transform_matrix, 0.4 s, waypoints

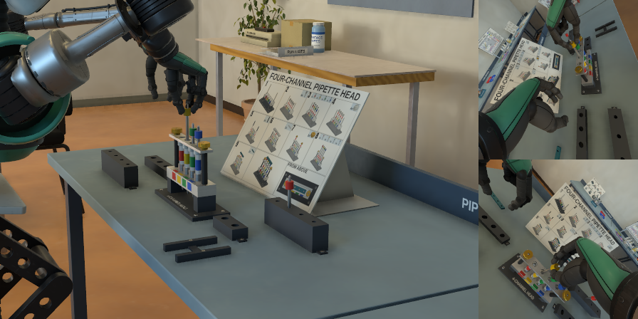R 466 16 224, 4 -2 -100, 97 25 3, 9, tips 15 34 124, 24 57 126, 6 59 126, -10 41 61, -22 40 55. L 489 220 220, 0 0 -100, -49 87 0, 37, tips 15 -21 124, 24 -73 125, 6 -73 125, -10 -40 66, -21 -39 60. Base. Camera -206 -1621 548, 43 87 -24, 90 -44 0
right matrix: -0.249 0.968 0.038 0.466 0.968 0.250 -0.018 0.016 -0.027 0.033 -0.999 0.224; gripper: 0.009; thumb: 0.015 0.034 0.124; index: 0.024 0.057 0.126; middle: 0.006 0.059 0.126; ring: -0.010 0.041 0.061; little: -0.022 0.040 0.055
left matrix: -0.872 -0.489 -0.001 0.489 -0.489 0.872 0.001 0.220 0.000 0.002 -1.000 0.220; gripper: 0.037; thumb: 0.015 -0.021 0.124; index: 0.024 -0.073 0.125; middle: 0.006 -0.073 0.125; ring: -0.010 -0.040 0.066; little: -0.021 -0.039 0.060
base: 0.000 0.000 0.000

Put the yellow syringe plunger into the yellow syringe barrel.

right matrix: -0.250 0.967 0.039 0.466 0.968 0.251 -0.022 0.016 -0.031 0.033 -0.999 0.187; gripper: 0.000; thumb: 0.016 0.039 0.123; index: 0.024 0.054 0.125; middle: 0.006 0.056 0.124; little: -0.021 0.040 0.055
left matrix: -0.872 -0.489 -0.001 0.489 -0.489 0.872 0.001 0.220 0.000 0.001 -1.000 0.220; thumb: 0.016 -0.021 0.125; middle: 0.006 -0.072 0.125
